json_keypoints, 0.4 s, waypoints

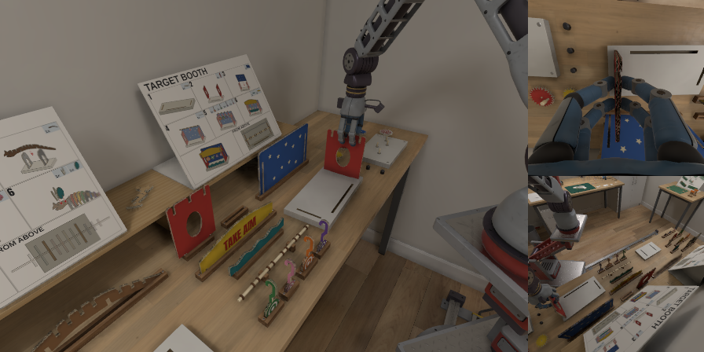R 294 -563 941, 1 3 -100, 73 68 3, 2, tips 19 -7 146, 18 12 147, -18 11 147, -18 -8 146. Base. Camera 783 239 1387, -20 -81 -55, -97 25 -2
{"arm": {"points": [292.7, -566.3, 1061.2, 285.7, -570.3, 940.9, 301.9, -555.1, 941.6], "thumb": [18.6, -6.6, 146.1], "index": [18.4, 11.6, 146.6], "middle": [-18.4, 10.6, 146.5], "ring": [-18.4, -7.7, 146.0]}, "base": [0.0, 0.0, 0.000]}

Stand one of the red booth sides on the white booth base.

{"arm": {"points": [294.0, -566.6, 1076.8, 282.2, -574.8, 956.4, 307.3, -551.3, 957.3], "thumb": [18.6, -15.3, 145.8], "index": [18.4, 18.8, 146.5], "middle": [-18.4, 17.9, 146.4], "ring": [-18.4, -15.7, 145.8]}}
